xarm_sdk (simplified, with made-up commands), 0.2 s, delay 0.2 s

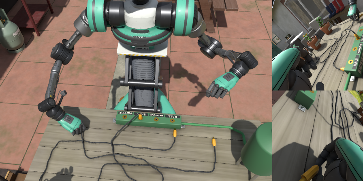R 526 -285 8, 0 0 -100, 24 97 0, 0, tips 16 42 107, 19 51 108, 7 45 63, -11 43 55, -22 42 51. L 402 347 196, 28 -30 -91, -61 68 -41, 18, tips 17 -24 106, 17 -70 108, 6 -43 74, -10 -40 66, -21 -39 60. Base. Camera 1066 112 1035, -62 -10 -78, -11 99 -4
right.set_servo_cartesian([526.4, -284.8, 8.4, 180.0, 0.2, 166.1])
right.set_gripper_position(0)
right.move_thumb(16.4, 41.9, 107.0)
right.move_index(19.1, 51.2, 108.2)
right.move_middle(6.9, 45.0, 62.6)
right.move_ring(-10.7, 43.0, 55.4)
right.move_little(-22.1, 41.6, 50.7)
left.set_servo_cartesian([401.7, 347.0, 196.4, -155.8, 0.7, -138.1])
left.set_gripper_position(156)
left.move_thumb(17.2, -24.0, 106.4)
left.move_index(16.9, -69.7, 107.9)
left.move_middle(6.3, -43.5, 74.4)
left.move_ring(-9.9, -40.1, 66.3)
left.move_little(-21.4, -39.3, 59.7)
base.move(0.0, 0.0, 0.0)

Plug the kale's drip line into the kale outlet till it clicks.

right.set_servo_cartesian([526.3, -285.2, 2.6, 180.1, 0.2, 178.9])
right.move_thumb(18.4, 51.3, 101.1)
right.move_index(21.2, 42.3, 102.3)
right.move_middle(6.9, 45.2, 63.0)
right.move_ring(-10.9, 43.1, 55.3)
right.move_little(-21.6, 41.5, 51.0)
left.set_servo_cartesian([401.5, 347.8, 195.9, -155.7, 0.7, -138.0])
left.set_gripper_position(159)
left.move_thumb(17.2, -23.9, 106.4)
left.move_index(16.5, -69.8, 107.9)
left.move_middle(6.3, -44.0, 73.8)
left.move_ring(-10.0, -40.9, 66.3)
left.move_little(-21.0, -39.3, 59.0)
